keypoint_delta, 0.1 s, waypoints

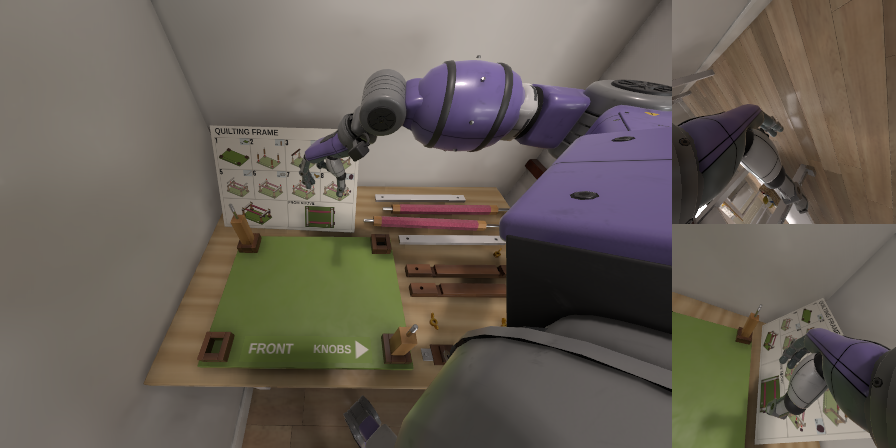R -26 336 396, 1 100 2, -89 0 46, 61, tips 15 9 125, 24 84 125, 6 85 126, -10 40 66. L -10 841 -447, 92 40 -7, 33 -64 69, 96, tips 15 12 123, 21 -106 124, 4 -106 125, -13 -107 122. Base. Head -40 50. Camera 1324, 0 76 65, 100 0 0

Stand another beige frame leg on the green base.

R645508512488500480515501518t500500500i500500500m500500500r500500500 L501499500500500499499500499 B500500500 E505500
